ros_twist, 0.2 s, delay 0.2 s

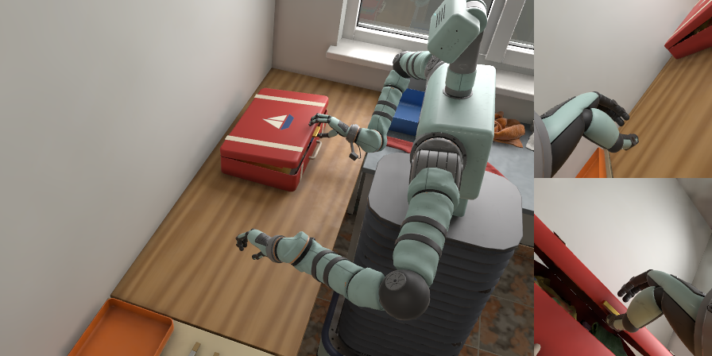R 420 -253 126, 87 -1 -48, 48 0 87, 34, tips 13 17 104, 18 63 105, 3 63 105. L 431 348 143, 36 -11 -92, -88 28 -38, 25, tips 12 -20 104, 18 -59 105, 3 -58 105. Base. Camera 146 1166 1171, 22 -71 -67, -94 -33 4

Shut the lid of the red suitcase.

right_twist: {linear: {x: -0.002, y: 0.001, z: -0.028}, angular: {x: 0.00, y: 0.00, z: 0.00}}
right_gripper: {position: 0.032}
right_thumb: {thumb_x: 0.000, thumb_y: 0.000, thumb_z: 0.000}
right_index: {index_x: 0.000, index_y: 0.000, index_z: 0.000}
right_middle: {middle_x: 0.000, middle_y: 0.000, middle_z: 0.000}
left_twist: {linear: {x: 0.000, y: 0.000, z: 0.000}, angular: {x: 0.00, y: 0.00, z: 0.00}}
left_gripper: {position: 0.025}
left_thumb: {thumb_x: 0.000, thumb_y: 0.000, thumb_z: 0.000}
left_index: {index_x: 0.000, index_y: 0.000, index_z: 0.000}
left_middle: {middle_x: 0.000, middle_y: 0.000, middle_z: 0.000}
cmd_vel: {linear: {x: 0.000, y: 0.000}, angular: {z: 0.00}}
